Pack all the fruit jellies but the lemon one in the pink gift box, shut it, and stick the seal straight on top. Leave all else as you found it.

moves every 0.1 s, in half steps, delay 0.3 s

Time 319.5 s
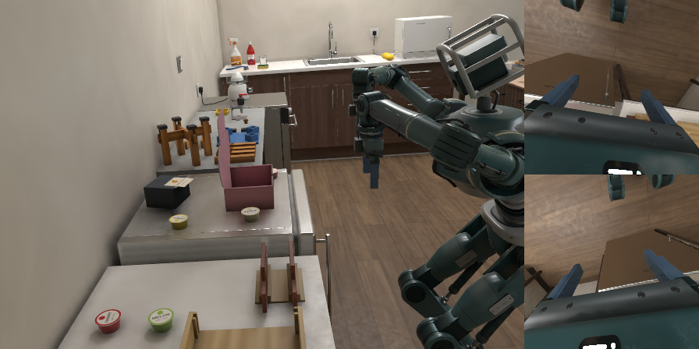C521 R580622643500600500494500400110e625580703 L567625550500600501494501400110e596581481

hold
R500496500 L500496500
R500484500e500484500 L500484500e500484500
R500468500e500466500 L500466500e500466500
R500454500e500456500 L500454500e500456500
R500448500e499454498 L500448500e501454502
R500450500e499456498 L500452500e501456502
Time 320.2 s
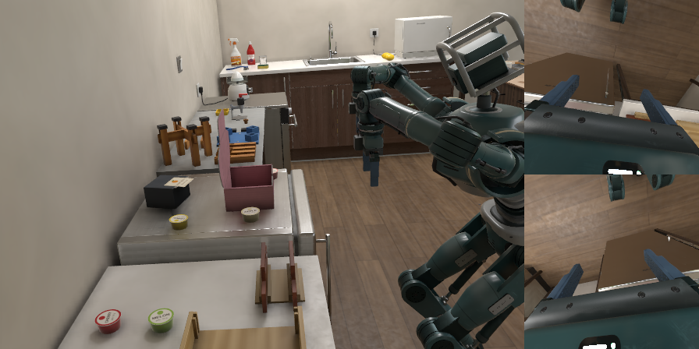C521 R580620643500600500494500400110e625578703 L567623550500600501494501400110e596580481

R500458500e500460500 L500460500e500460500
R500464500e500462500 L500464500e500462500
R500466500e500462500 L500464500e500462500
R500462500e500462500 L500462500e500462500
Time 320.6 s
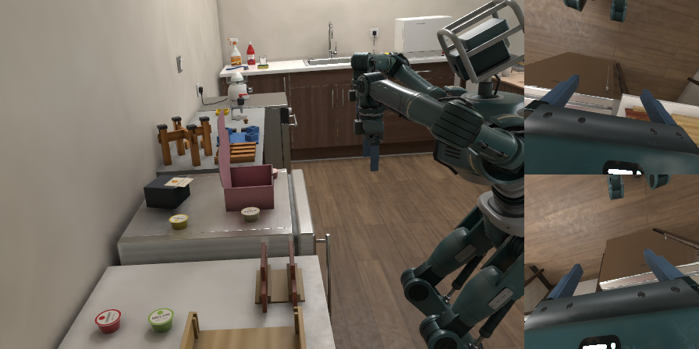C521 R580609643500600500494500400110e625568702 L567612550500600501494501400110e596570481

R500466500e500462500 L500466500e499464498
R500478500e499470503 L500478500e499470498
R500494500
hold
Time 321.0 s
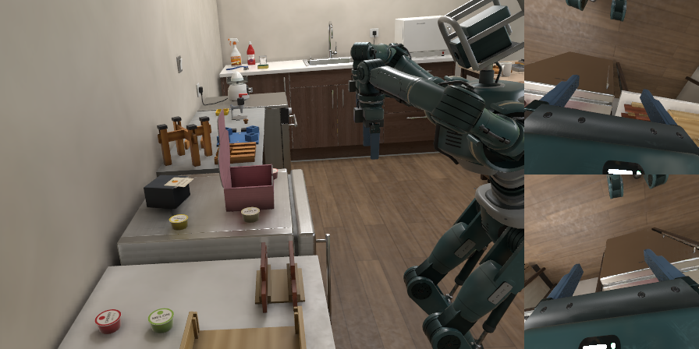C521 R580600643500600500494500400110e625560702 L567603550500600501494501400110e596561481

hold
L500498500
hold
B500501499
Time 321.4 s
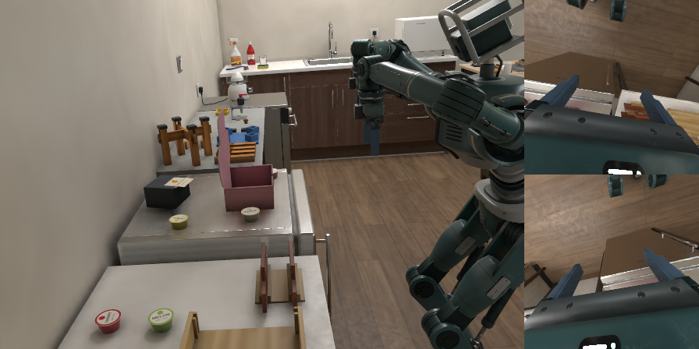C521 R580599643500600500494500400110e625556703 L567602550500600501494501400110e596557481

B502504496
B505508490
B507512485
B509516480
B511520475
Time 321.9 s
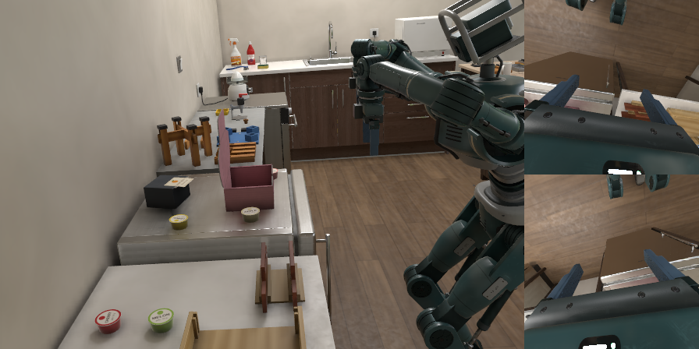C521 R580599643500600500493500400110e625556702 L566602550500600501494501400110e595557481

B514524470
B516527466
B517529463
B518531461
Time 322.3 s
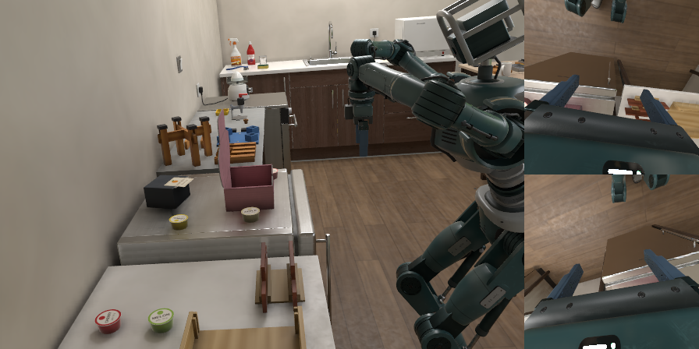C521 R580599641500600500486500401110e628556698 L559602549500600501487501401110e584557479

B520533458
B521535455
B521535455
B522536455
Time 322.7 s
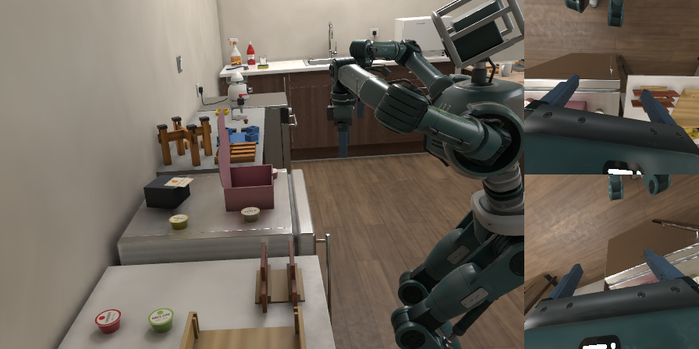C521 R578599638500600499474500403110e633556689 L547602549500600501475501403110e565557476

B521535456
B521535456
B520534457
B519532458
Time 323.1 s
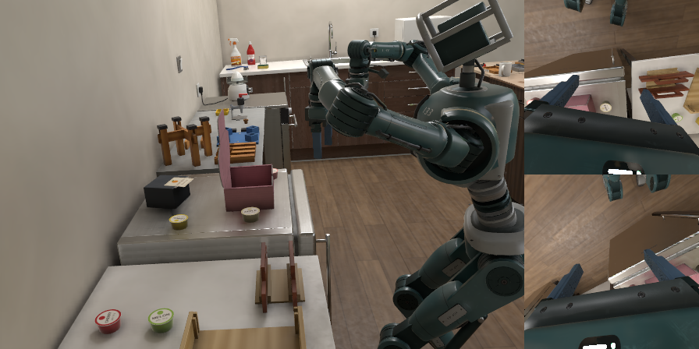C521 R576599635500600500461500408110e637556678 L532602551500600501462501408110e540557477

B518530461
B517528465
B514525469
B512521473
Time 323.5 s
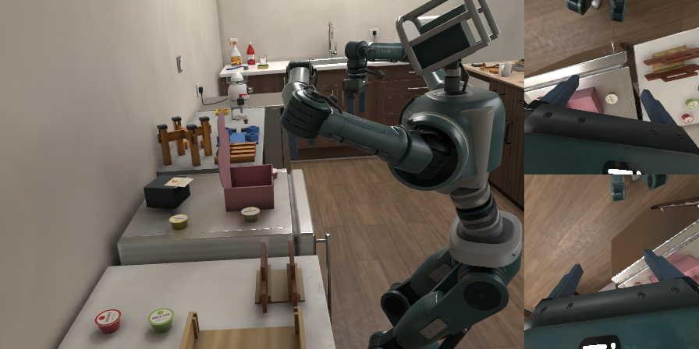C521 R574599632500600500449500414110e640556667 L519602555500600501450501413110e517557480

B510518478
B508514483
B505510488
B503505493
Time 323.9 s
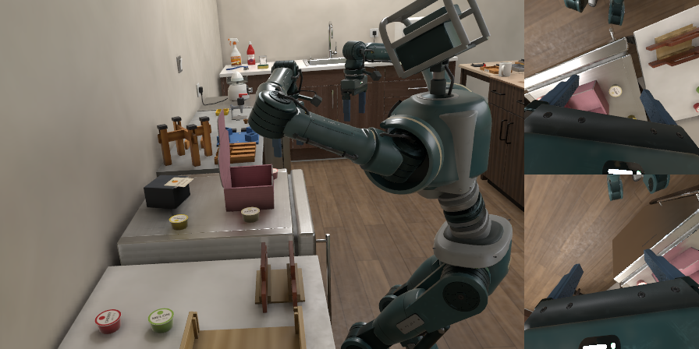C521 R572599631500600500441500419110e641556658 L510602559500600501442501418110e500557485

hold
hold
hold
hold
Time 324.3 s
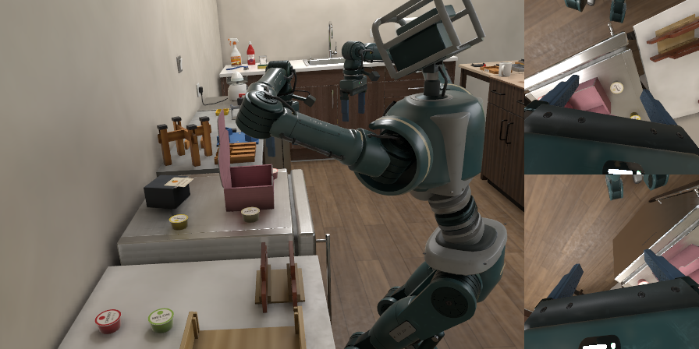C521 R571599630500600500439500421110e641556654 L507602560500600501439501420110e493557487

hold
L486508488501484502465
L468516472502464506500
L450524457502446508500
L439530448501432510500
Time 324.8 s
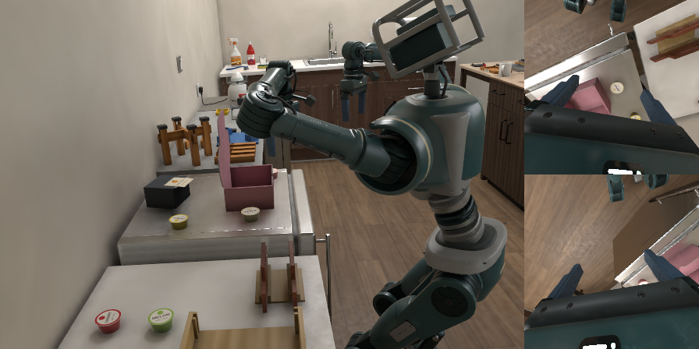C521 R571599630500600500439500421110e641556654 L507602560500600501440501420110e493557487

L434532444502424512500e507518443
L432532440504422511500e511518442
L432532440504424511500
L432534438502424512500
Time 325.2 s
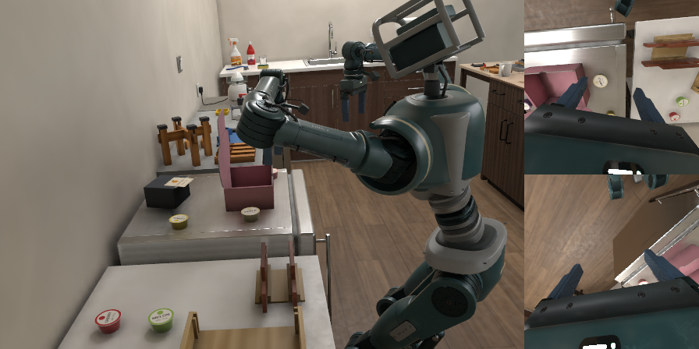C521 R571599630500600499439500421110e641556654 L497607551494600501475499403078e493561477

L432534440504422511500
L432534440506422513500
L432532440509424514500
L430532440511424515500e515522462
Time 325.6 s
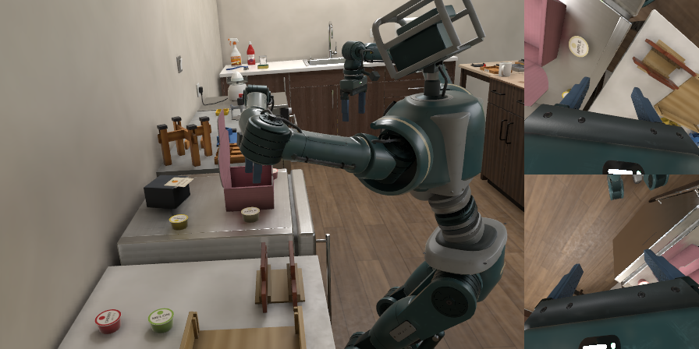C521 R571599630500600499439500421110e641556654 L482614538486599497533502406075e495566465

L432532440511424515500
L433532442514426517500
L432534440514426518500
L430532440514426518500
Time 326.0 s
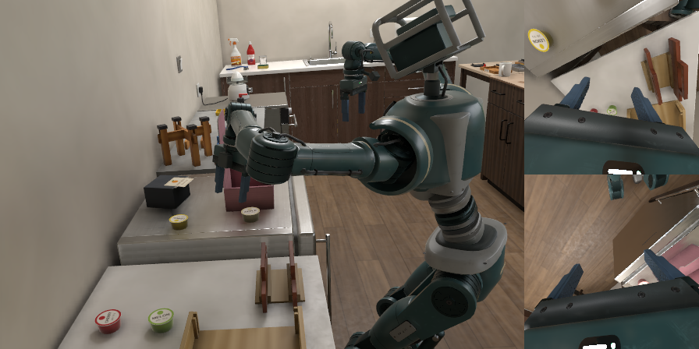C521 R571599630500600499439500421110e641556654 L467622524480598493580513442075e498573456

L432532440516426518500
L433532442519426519500
L433532442519426521500
L433532442519428521500
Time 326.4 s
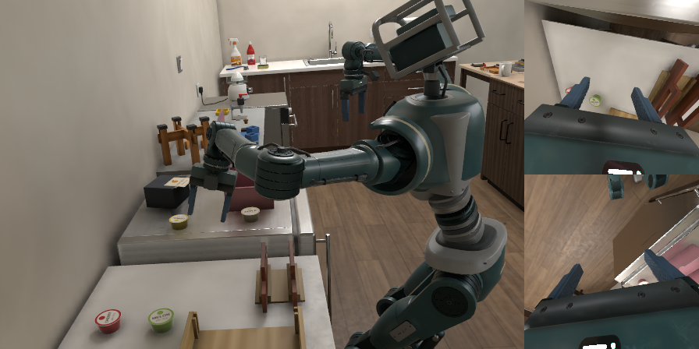C521 R571599630500600500439500421110e641556654 L452629511472595489596528496075e501579450

L432534440523428520500e504504494
L430534440526428521500e501504497
L431530442526430523500
L433532442527430525500
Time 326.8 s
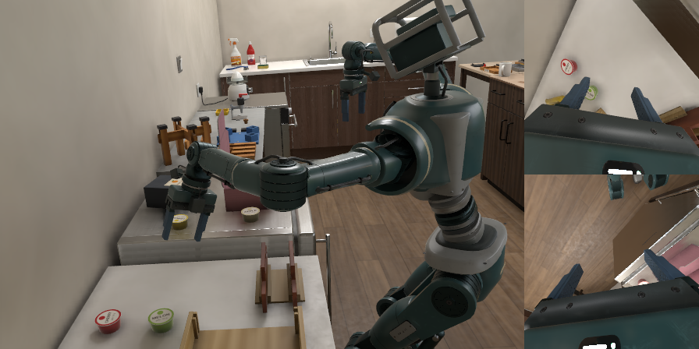C521 R571599630500600500439500421110e641556654 L437637497465593485577537552075e502583447

L433532442527432525500
L431532442529432526500
L431532442529432526500
L436530445527434525500
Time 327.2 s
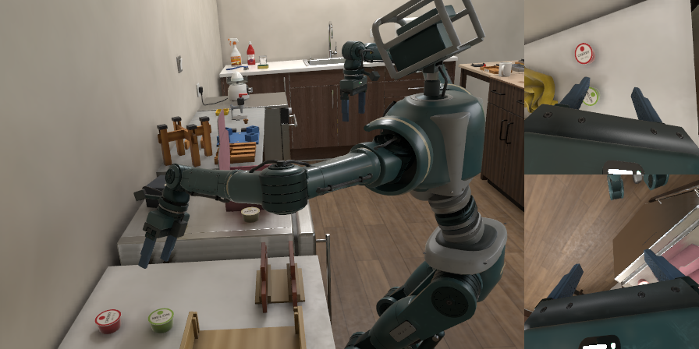C521 R571599630500600500439500421110e641556654 L421644484458589482530532590075e502584447

L445524455521446520500
L460518467518460515500
L475512481512474511500
L487506492506488504500e492496515
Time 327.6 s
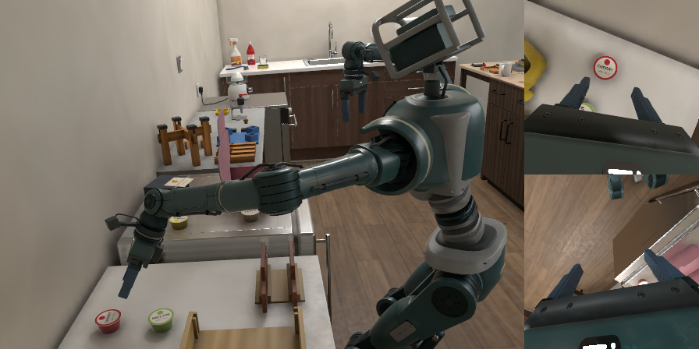C521 R571599630500600500439500421110e641556654 L406651470452585477476512596075e499587451

L495500497503496501500
L498498501
hold
hold
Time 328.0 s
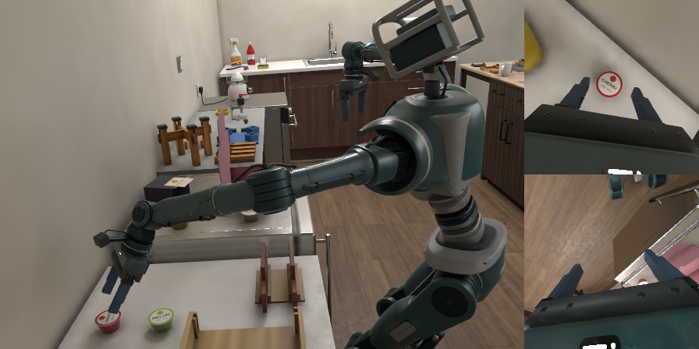C521 R571599630500600500439500421110e641556654 L400655464451583475455500589075e496588456

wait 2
L497514497500500500497
L491530492500500500496
L487540492
L487542494500500500497
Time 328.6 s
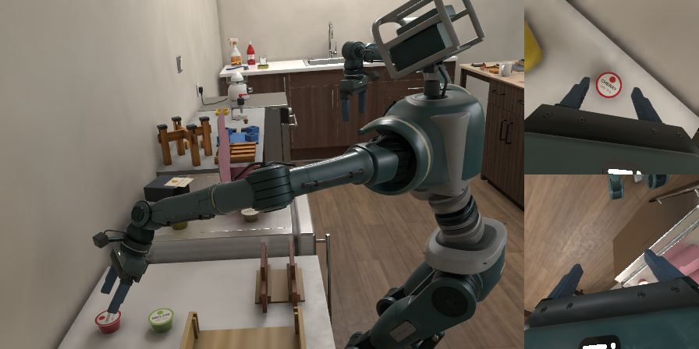C521 R571599630500600500439500421110e641556654 L400654464450583475455500589075e496587456

L490538495
L492530496500500500497
L495516497
L497504499498500501497
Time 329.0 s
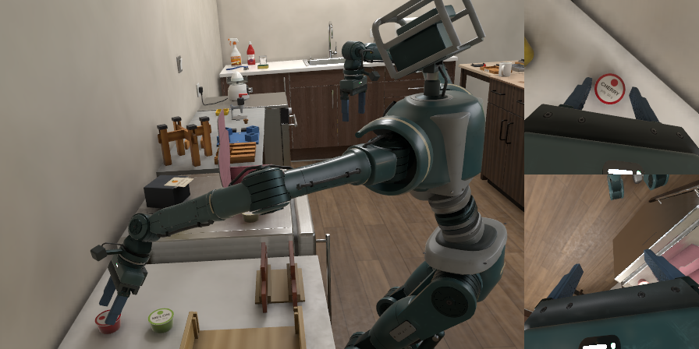C521 R571599630500600500439500421110e641556654 L398662463451583475454500589068e493591460

L500500500
L500500500500500500497
hold
L500500500500500500497
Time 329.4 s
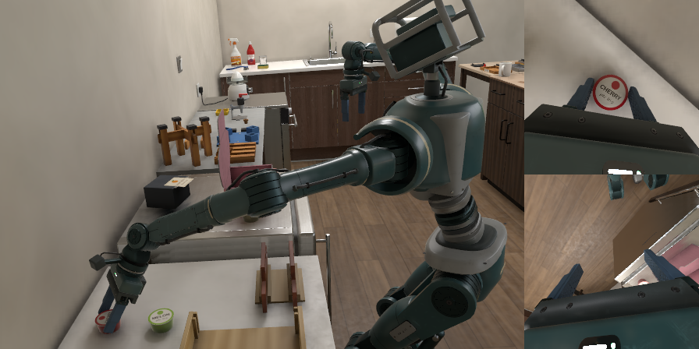C521 R571599630500600500439500421110e641556654 L397666462450583474454500589062e492593463

hold
L503490501500500500497
L509470503
L521450512
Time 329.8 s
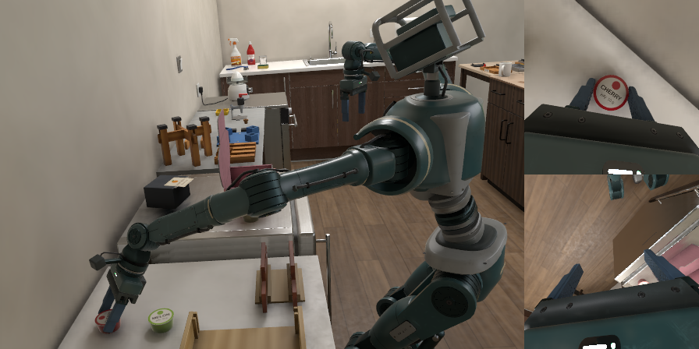C521 R571599630500600500439500421110e641556654 L397666462450583474454500589057e492593463

L539438529503498501500
L556436543504498501500
L565440553504498501500
L572444559506496500500
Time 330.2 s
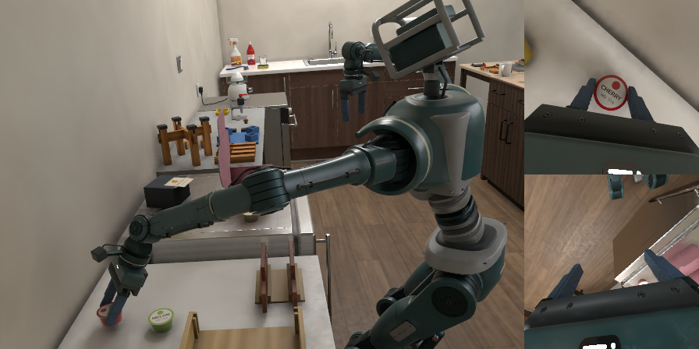C521 R571599630500600500439500421110e641556654 L399660464450583474454500589056e494590458

L573446563506496498500
L573448563506496498500
L573448563506496500500
L573448563
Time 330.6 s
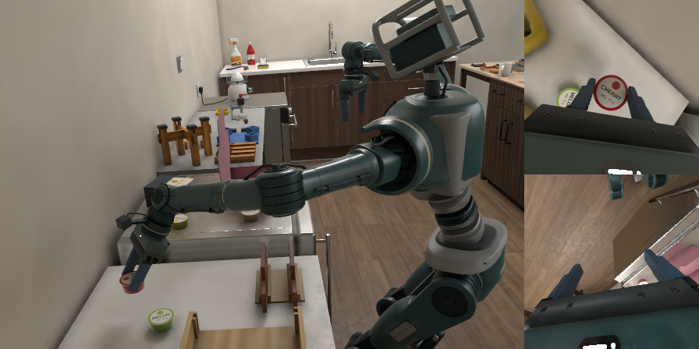C521 R571599630500600499439500421110e641556654 L413647475450583477453496588056e501586447

L574452567504498499500e501486502
L571458572506498500500e493482511
L569466577506498500500e487480519
L566474582506498500500
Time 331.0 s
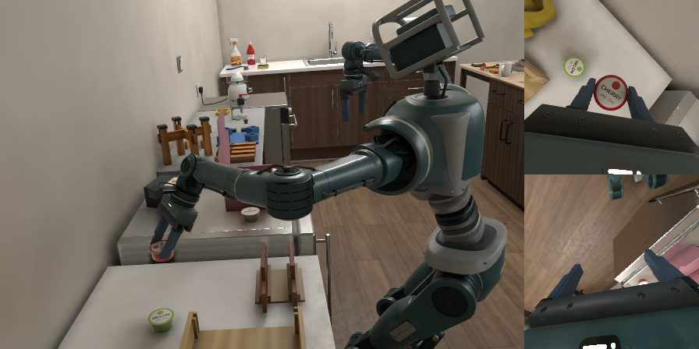C521 R571599630500600500439500421110e641556654 L429635489450584479451493587056e504586444

L564482587
L560488590504500501500
L557494593505500503500
L557498591505500503500
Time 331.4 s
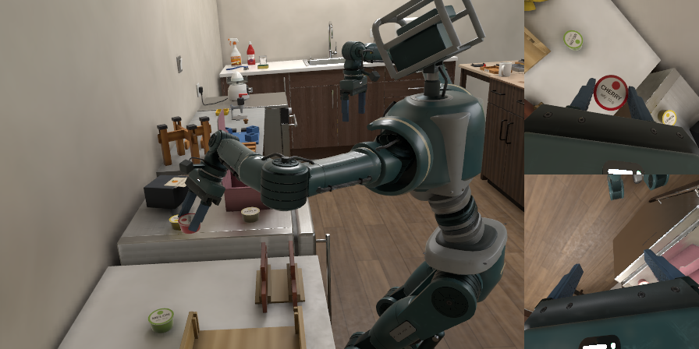C521 R571599630500600500439500421110e641556654 L444627506450584482449488585056e502581447

L555496592505502503500e471468574
L555496594505502503500e474466582
L556496595e476472590
L553500592503500501500e482478594
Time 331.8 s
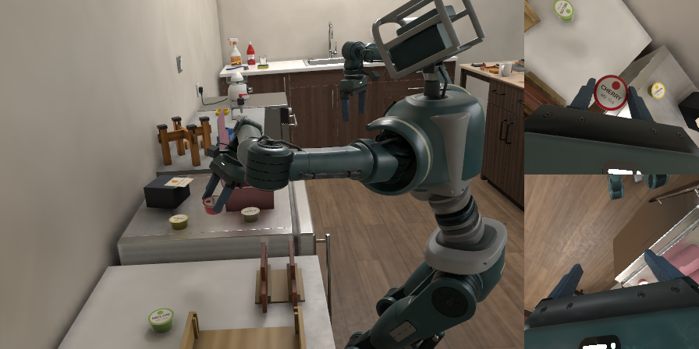C521 R571599630500600500439500421110e641556654 L457625526448584485449484585056e495576460

L550498595503500503500
L540500598
L527504603497500499500
L510508604493500498500
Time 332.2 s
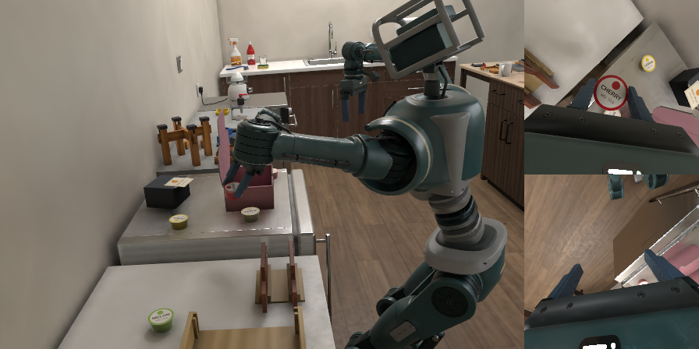C521 R571599630500600500439500421110e641556654 L469625547446583487450481585056e490569480

L496512604490500495500
L484514602486500494500
L473516599484500495500
L469514588486500494500
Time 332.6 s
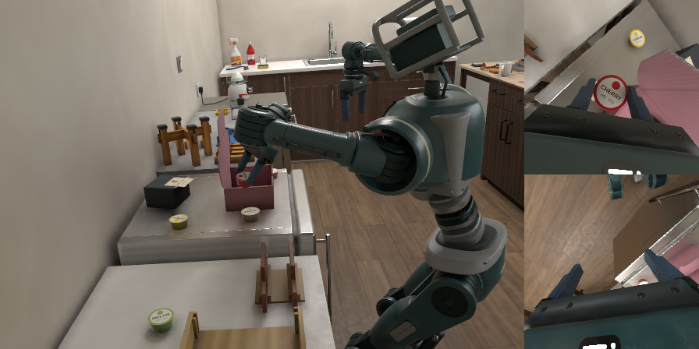C521 R571599630500600500439500421110e641556654 L475625570446583485450483585056e490568506

L474512569488500495500
L482508548493500498500
L488504527496500499500
L491500511
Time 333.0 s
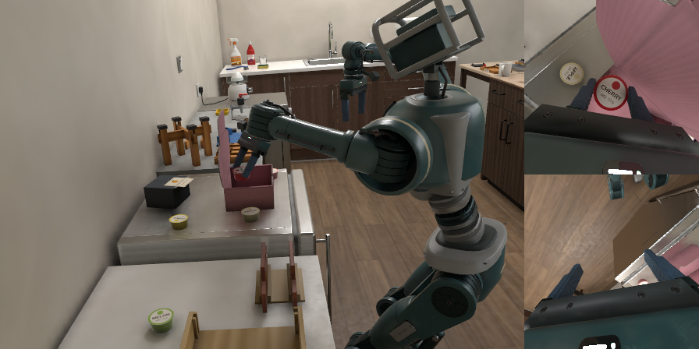C521 R571599630500600500439500421110e641556654 L471629591451583475448496586056e497573531

L495500504
hold
hold
L496518495
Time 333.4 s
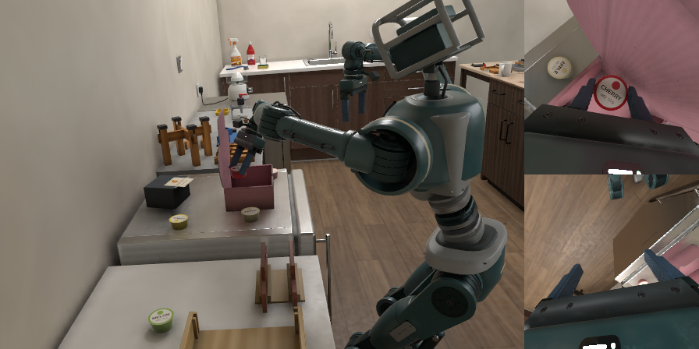C521 R571599630500600500439500421110e641556654 L468630599453583471448501585056e503576541

L496540493
L496564495
L497574499
L500566500
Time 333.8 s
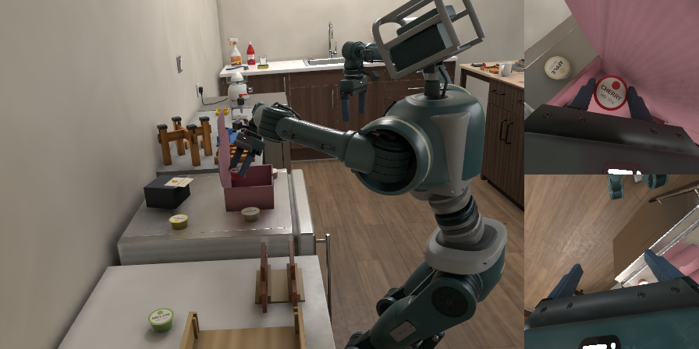C521 R571599630500600500439500421110e641556654 L468633598452583471448500586056e502577540

L500550500
L500540500
L500530500500500500509
L500516500
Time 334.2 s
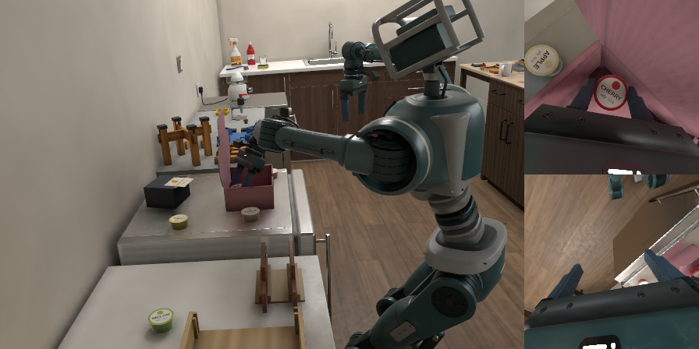C521 R571599630500600499439500421110e641556654 L467648598452583471448500585056e502585541

hold
hold
hold
hold
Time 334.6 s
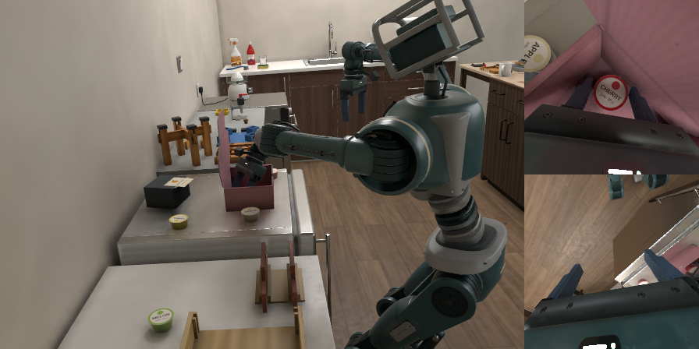C521 R571599630500600500439500421110e641556654 L467653598452583471448500586065e502588542

L500478500
L500454500
L502430499
L504418494499502498510e497444484
L510420474503508495500e479438454
L519436450507512489500
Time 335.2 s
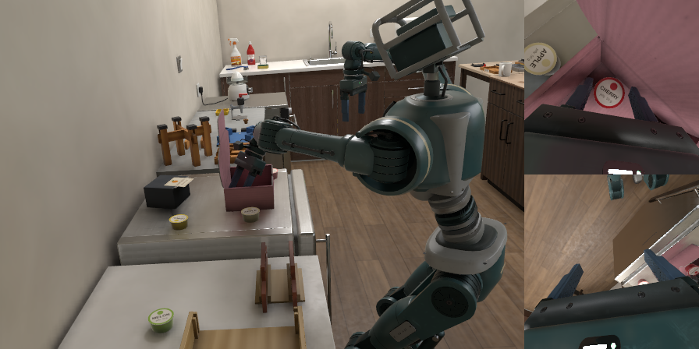C521 R571599630500600500439500421110e641556654 L467646598452583471448500585065e502586541

L527456428510516484500
L533476414511520482500
L529486407510520480500
L517490402509516482500
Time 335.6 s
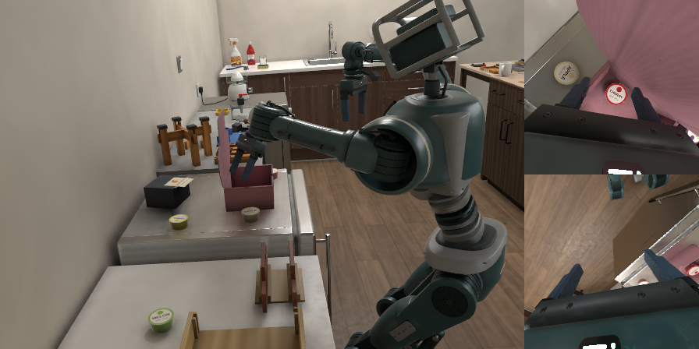C521 R571599630500600499439500421110e641556654 L470630590455586478454499589075e497574531

L499500399508510487500
L483506401507504489500
L469510403504498492500
L460514408501494496500
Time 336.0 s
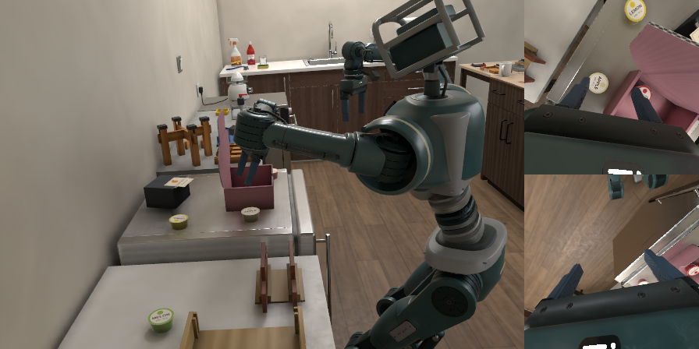C521 R571599630500600499439500421110e641556654 L475627569464593490467497594075e489570504

L454518410499492498500
L450518411502492499500e518514420
L448516410502492499500e523516421
L450516409501492497500e525524427
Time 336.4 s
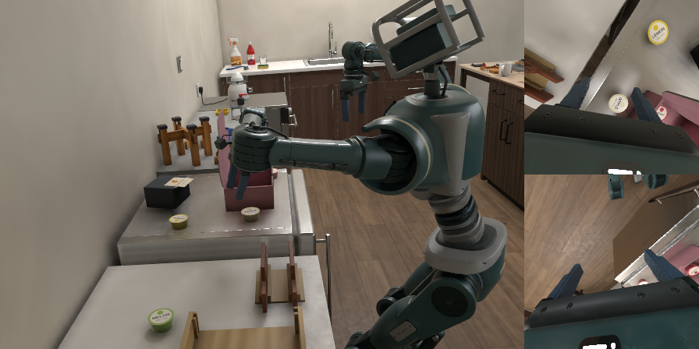C521 R571599630500600499439500421110e641556654 L468629548468595493465495594075e489574480

L452520408499490498500e527524433
L454520410499490498500e527522441
L456522409501492497500e530520444
L457524411501494497500
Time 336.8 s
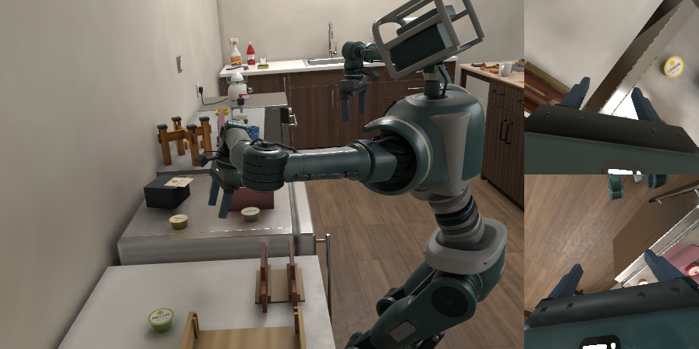C521 R571599630500600499439500421110e641556654 L457633528470595492459494591075e493579462

L459526410501494496500
L462528409500494494500
L465530410500494494500
L465530410502494493500
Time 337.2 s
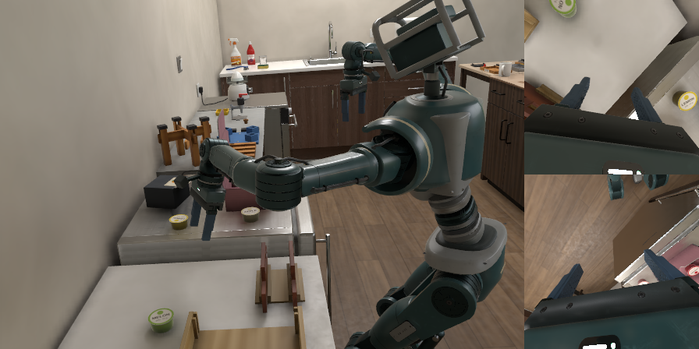C521 R571599630500600499439500421110e641556654 L447638508472596491454495589075e500583450

L466530408502494493500
L466530408500496494500
L465530410500496494500
L466530414500494494500
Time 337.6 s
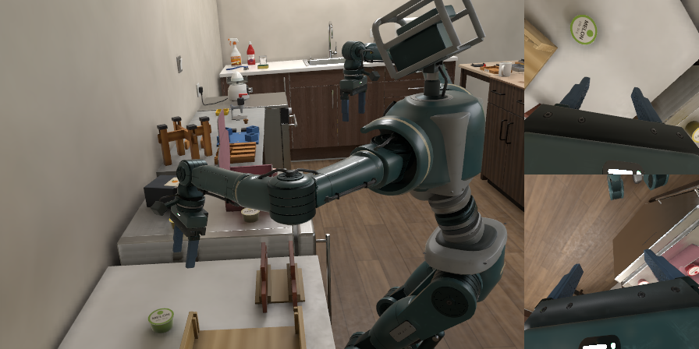C521 R571599630500600499439500421110e641556654 L439645487478597491449497586075e505587442

L473524429501496496500
L481518447499498496500
L488510468499498498500
L493504485
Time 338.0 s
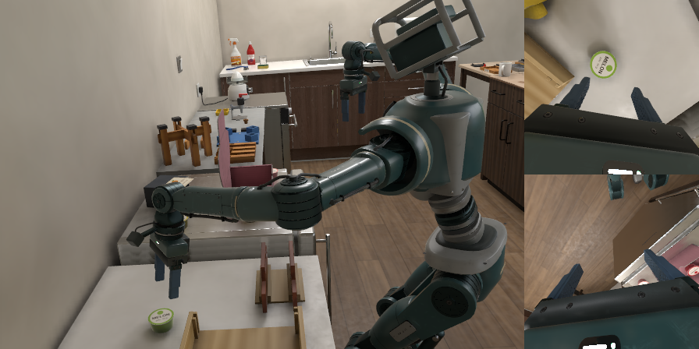C521 R571599630500600500439500421110e641556654 L432652467484598491446499584075e508589440

hold
hold
L500500500
hold
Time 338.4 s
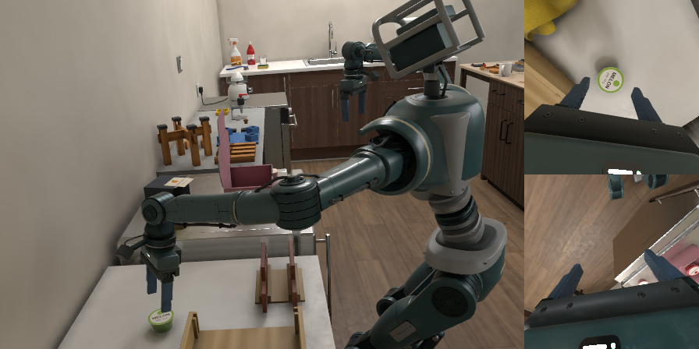C521 R571599630500600500439500421110e641556654 L430654461485598491446500584075e507589440

L500504500500500500497
L500516500500500500496
L498530501
L497540499500500500497
L497544497
L497540497500500500497
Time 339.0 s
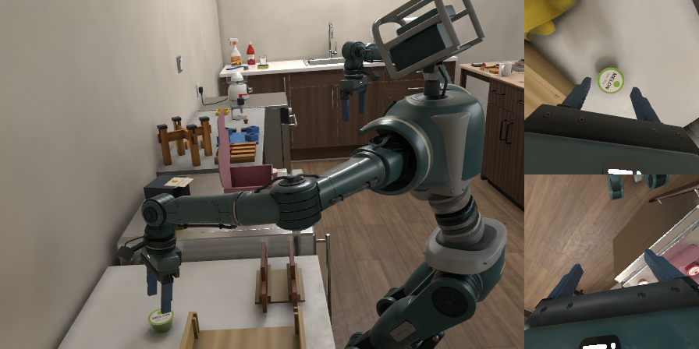C521 R571599630500600500439500421110e641556654 L430655461485598490446500584071e507590440

L497532499
L498518501500500500497
hold
L500500500500500500497
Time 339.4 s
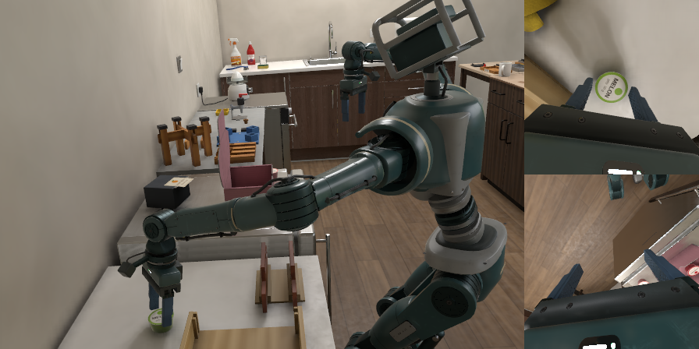C521 R571599630500600500439500421110e641556654 L429664461485598490446500584065e505591442

hold
L500500500500500500497
hold
L500496500
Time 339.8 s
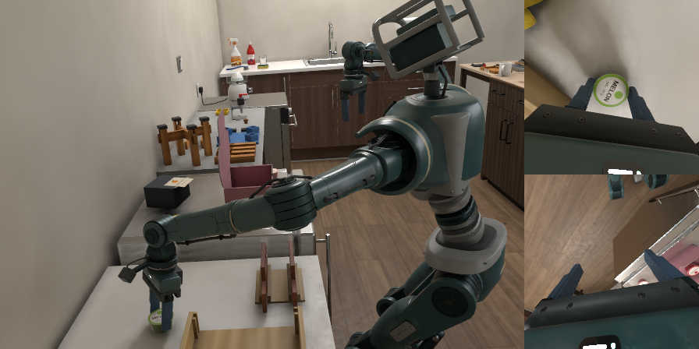C521 R571599630500600500439500421110e641556654 L429667461485598490446500584059e505591443

L503478501500500500497
L504458507
L513448527503500501500
L525446553503500503500
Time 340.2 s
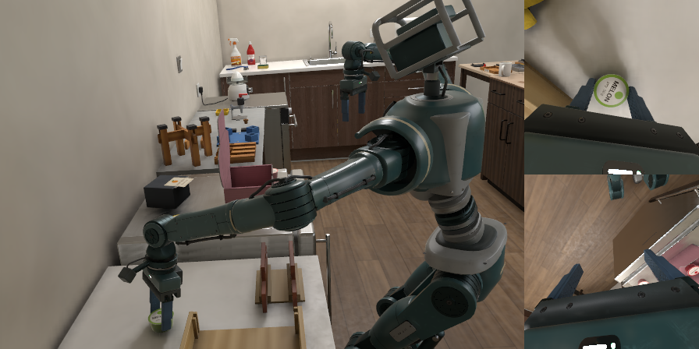C521 R571599630500600500439500421110e641556654 L429666461485598490446500584057e505591443

L534454573503498503500
L536464585505498503500
L538470591506500504500
L538470591506500504500e492488509
